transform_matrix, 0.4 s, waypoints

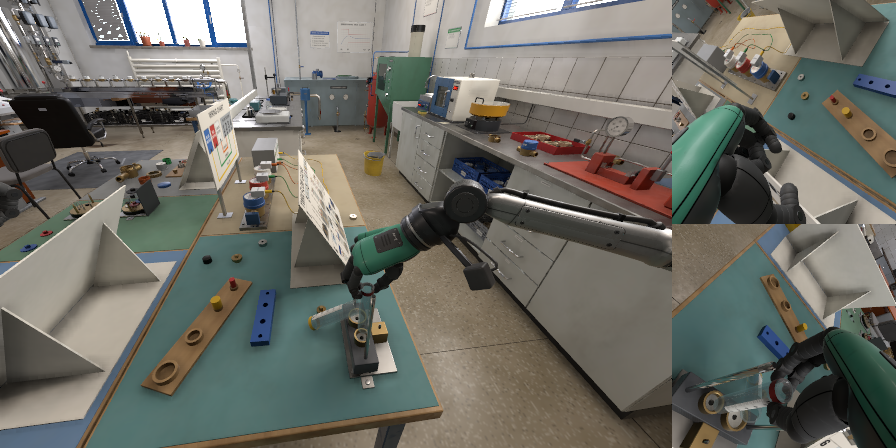R 429 -118 195, 24 2 -97, 2 100 3, 15, tips 15 32 124, 24 64 125, 6 60 124, -10 42 56, -22 42 51. L 440 399 348, 1 -1 -100, -87 50 -1, 20, tips 16 -22 107, 17 -71 108, 6 -43 74, -10 -40 66, -21 -39 59. Base. Head -8 29. Camera 120 -13 540, 83 -12 -54, -14 -99 1
right matrix: -0.970 0.019 0.241 0.429 0.026 0.999 0.025 -0.118 -0.241 0.030 -0.970 0.195; gripper: 0.015; thumb: 0.015 0.032 0.124; index: 0.024 0.064 0.125; middle: 0.006 0.060 0.124; ring: -0.010 0.042 0.056; little: -0.022 0.042 0.051
left matrix: -0.502 -0.865 0.006 0.440 -0.865 0.502 -0.006 0.399 0.002 -0.009 -1.000 0.348; gripper: 0.020; thumb: 0.016 -0.022 0.107; index: 0.017 -0.071 0.108; middle: 0.006 -0.043 0.074; ring: -0.010 -0.040 0.066; little: -0.021 -0.039 0.059
base: 0.000 0.000 0.000
head: -0.141 0.508

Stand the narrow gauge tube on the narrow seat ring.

right matrix: -0.975 0.045 0.217 0.430 0.052 0.998 0.028 -0.117 -0.215 0.039 -0.976 0.192; gripper: 0.000; thumb: 0.018 0.048 0.118; index: 0.022 0.051 0.121; middle: 0.006 0.057 0.123; ring: -0.011 0.043 0.056; little: -0.021 0.041 0.052
left thumb: 0.016 -0.023 0.107; little: -0.022 -0.039 0.059
